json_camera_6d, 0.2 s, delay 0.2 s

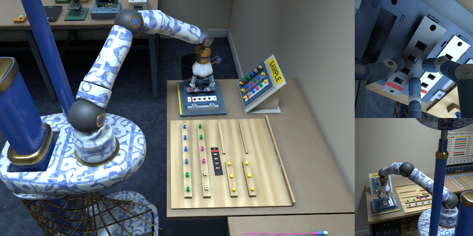R 109 -137 1380, 1 71 71, 7 70 -71, 26, tips 0 -22 145, 17 11 144, -17 11 144. Base. Camera 962, -1 -70 -71
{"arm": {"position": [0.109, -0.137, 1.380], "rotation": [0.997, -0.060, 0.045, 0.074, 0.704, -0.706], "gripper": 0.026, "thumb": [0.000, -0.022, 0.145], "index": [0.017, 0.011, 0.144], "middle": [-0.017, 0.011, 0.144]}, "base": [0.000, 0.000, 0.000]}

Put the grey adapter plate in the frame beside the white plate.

{"arm": {"position": [0.108, -0.134, 1.385], "rotation": [0.997, -0.058, 0.043, 0.071, 0.706, -0.704], "gripper": 0.011, "thumb": [0.000, -0.019, 0.144], "index": [0.016, 0.009, 0.144], "middle": [-0.016, 0.009, 0.144]}, "base": [0.000, 0.000, 0.000]}
